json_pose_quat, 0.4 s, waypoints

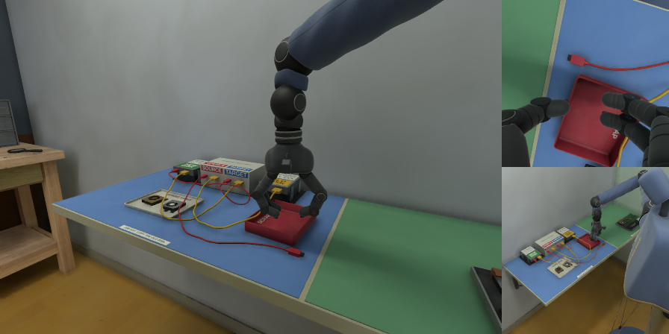R 470 -582 63, -1 -7 -100, 27 96 -7, 43, tips 0 -34 158, 15 32 160, -15 32 160. Base. Camera -88 -477 332, 97 -2 -26, -1 -100 2
{"arm": {"position": [0.470, -0.582, 0.063], "rotation": [0.000, -0.138, -0.990, 0.035], "gripper": 0.043, "thumb": [0.000, -0.034, 0.158], "index": [0.015, 0.032, 0.160], "middle": [-0.015, 0.032, 0.160]}, "base": [0.000, 0.000, 0.000]}

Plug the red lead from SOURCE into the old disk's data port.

{"arm": {"position": [0.406, -0.594, 0.037], "rotation": [0.001, -0.126, -0.992, 0.020]}, "base": [0.000, 0.000, 0.001]}
